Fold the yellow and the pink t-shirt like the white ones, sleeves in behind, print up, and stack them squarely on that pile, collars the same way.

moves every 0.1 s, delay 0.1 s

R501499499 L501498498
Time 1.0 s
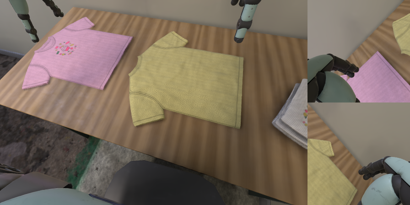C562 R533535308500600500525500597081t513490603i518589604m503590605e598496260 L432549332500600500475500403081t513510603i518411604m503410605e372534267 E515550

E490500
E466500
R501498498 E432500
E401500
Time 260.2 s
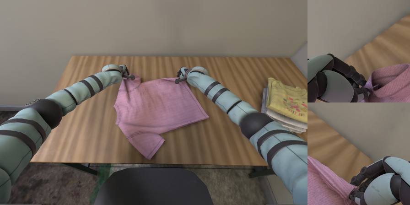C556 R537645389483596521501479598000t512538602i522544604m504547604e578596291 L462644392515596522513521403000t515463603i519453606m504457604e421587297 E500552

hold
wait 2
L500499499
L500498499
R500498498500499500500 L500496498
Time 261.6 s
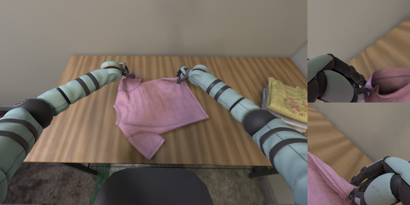C556 R537644389484597519490480597000t512538602i522544604m504547604e580593293 L463636387513597521513519403000t515463603i519453606m504457604e415585296 E500552

R500496498500495498500 L504487488499501501500
R500496499500494498500 L504488486498501501500
R500496499500493498500 L504489485498500501500
R500496498500492497500 L504489483498500502500
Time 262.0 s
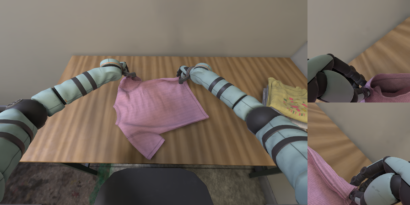C556 R537643389486597517481480596000t512538602i522545604m504547604e581591294 L465631381511598519511517402000t515463603i519453606m504457604e412584295 E500552

R500497497500491497500 L506489480498500502500
R501496497500490497500 L506489479498501502500
R501496497500490496500 L506490479497501502500e495497498
R500497497500490496500 L506493478e497498499
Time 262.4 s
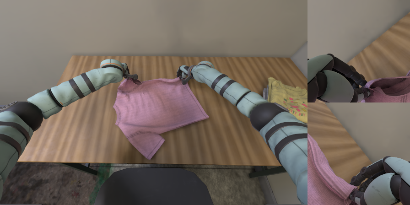C556 R537642388489598516467481592000t512538602i522545604m504547604e583588295 L467627373509598516510515402000t515463603i519453606m504457604e409585294 E500552

R500497497500490496500 L507496478497500501500
R501498497499491497500 L507499478497500502500
R501499497499491497500 L507500479498501502500
R500499497500490496500 L507503478498501502500
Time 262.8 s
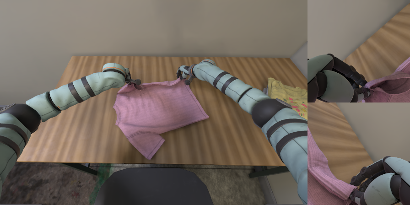C556 R538643387492599513453484587000t512538602i522544604m504547604e583585297 L470626364506599512510512401000t515463603i519453606m504457604e407585292 E500552

R500499496500490496500 L507505477497500502500
R501499496500491497500 L507507477497500502500
R501500496500491497500 L507508478
R500500497500491497500 L507508481498501501500
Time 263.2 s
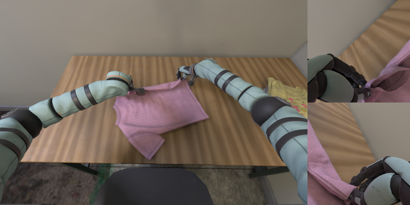C556 R538643387495599513440487579000t512538602i522544604m504547604e583584298 L473629354504600509509508401000t515463603i519453606m504457604e408589290 E500552

R500500497500492497500 L506508483498500502500
R500500497500494497500 L504510484498500502500e503505498
R500500497500495497500 L504511486498500501500
R500500497500495498500 L504512487498500501500
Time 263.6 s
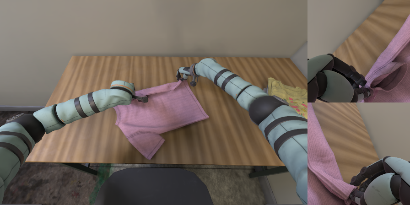C556 R538644386498599512431490571000t512538602i522544604m504547604e581584299 L475634347501600506508506401000t515463603i519453606m504457604e408592288 E500552

R501500497500494498500 L504514487
R501500497500495498500t504520490 L503515487499501501500
R500501497500496498500 L503515488499501501500
R500501497500496498500 L503514490
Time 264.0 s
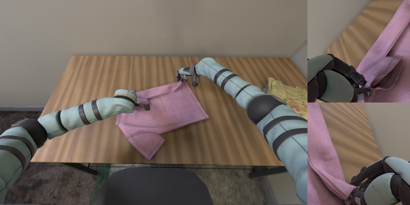C556 R539645385500599512425492566000t512538602i522545604m503547604e580584299 L476641342500600504507504400000t515463603i519453606m504457604e409596286 E500552

R500500498500496499500i495485493m500492497 L502511492499500500500
R500499498 L501508494
R500499498500499499500 L501505496
Ri500483492 L501502497500500501500
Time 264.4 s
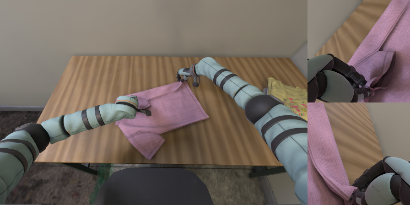C556 R539646385501599512422493562000t509539602i516546605m502547604e578584300 L477646339500600503507503400000t515463603i519453606m504457604e410598284 E500552

hold
Rt506521489 L500498499
Rt506521489
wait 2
R500498497 L500499498
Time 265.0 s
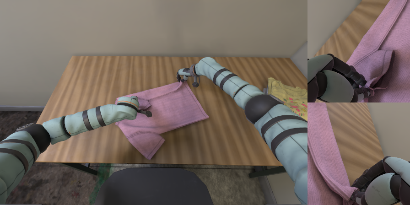C556 R539646385502599512422494562000t510538602i517545605m502547605e578584300 L478646339499600503507503400000t515463603i519453606m504457604e411599283 E500552

R501498496 L500499497
R502498495 L501499496
R501499494 L502499495
R501499494 L502499495
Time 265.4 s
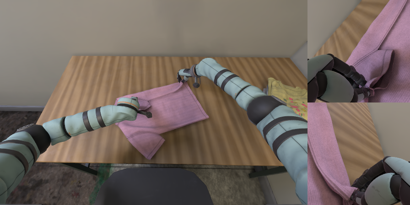C556 R539646384502599512422494562000t510538602i517545605m502547605e580584299 L478646338499600503507503400000t515463603i519453606m504457604e411599283 E500552

R502499495 L501499495e499498501
R502502496 L500501496
R500503496 L500503497
R500504497 L501504498
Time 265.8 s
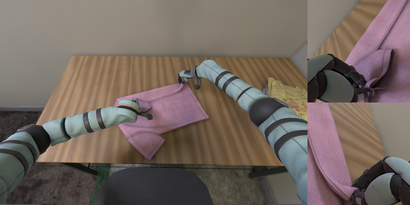C556 R540647382502599512422494562000t510538602i517545605m502547605e582585298 L478647336499600503507503400000t515463603i519453606m504457604e411599283 E500552

R500503498 L501503498
R500501498 L500501498
hold
hold
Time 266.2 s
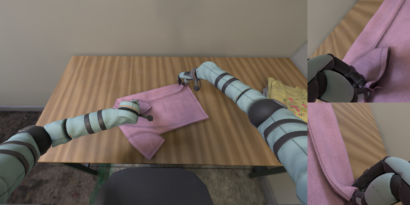C556 R540649382502599512422494562000t510538602i517545605m502547604e581586298 L479649336499600503507503400000t515463603i519453606m504457604e411600282 E500552

R501499498 L500500499i497520491
Rt505514493i500488494m502494497 L500500498t500484492i497515493m500504498
R502499497t504500500i501498499m501500500 L500499497t499498498i498505497m499497500
R502500497t503492502i500503500m501502500 L500499497501500500500t499505501i500500499m499495501
R502500497500500501500t503486502i500509500m501507500 L500500497t498511502i502495500m500490502
